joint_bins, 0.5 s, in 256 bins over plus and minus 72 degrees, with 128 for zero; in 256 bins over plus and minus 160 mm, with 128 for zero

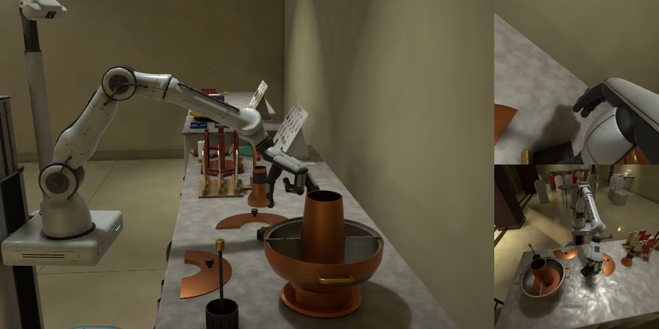R joints -9 29 87 -37 37 19, 777 74 129, -1 -15 -99, 100 -5 0, 100, tips 21 5 177, 34 127 178, 9 127 178, -14 57 94, -31 55 85. Torso joints 410. Base. Camera 724 -1454 688, -5 96 -27, 100 5 -1

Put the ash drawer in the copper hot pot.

125 127 131 113 139 172 187 128 128 128 128 128 128 128 128 128 128 128 128 128 128 128 128 128 128 128
